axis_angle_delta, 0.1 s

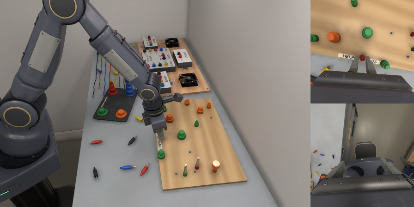R 304 54 324, 0 0 -100, 0 -100 0, 110. L 192 591 36, 3 13 -99, 97 -24 0, 21. Base. Camera 711 337 671, -70 32 -64, 44 90 -3

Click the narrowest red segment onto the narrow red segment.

right position: 0.0 0.0 0.0; rotation: 0.77 -0.64 0.04 0.1
left rotation: 0.68 -0.72 0.15 0.1; gripper: 0.0
base: 0.0 0.0 0.0
